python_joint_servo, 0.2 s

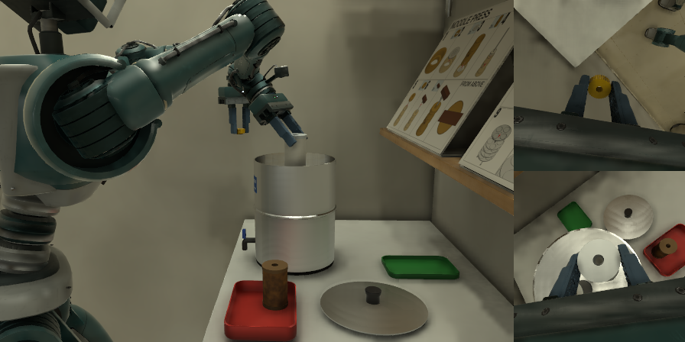R joints 119 -1 -115 78 -87 102 -50, 520 -65 317, 32 -58 -75, -88 -48 0, 51. L joints 117 36 -110 79 112 -91 130, 529 219 315, 0 0 -100, -100 -1 0, 29. Torso joints 385. Base. Camera -77 -875 448, 51 84 -20, 85 -52 -2
right.servo_j([2.069, -0.012, -2.004, 1.359, -1.524, 1.776, -0.877])
right.gripper.move(0.051)
left.servo_j([2.043, 0.626, -1.926, 1.386, 1.952, -1.585, 2.274])
left.gripper.move(0.029)
torso.move(0.385)
base.move(0.000, 0.000, 0.000)

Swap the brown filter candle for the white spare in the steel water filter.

right.servo_j([2.059, -0.014, -2.009, 1.363, -1.531, 1.769, -0.866])
right.gripper.move(0.038)
left.gripper.move(0.017)
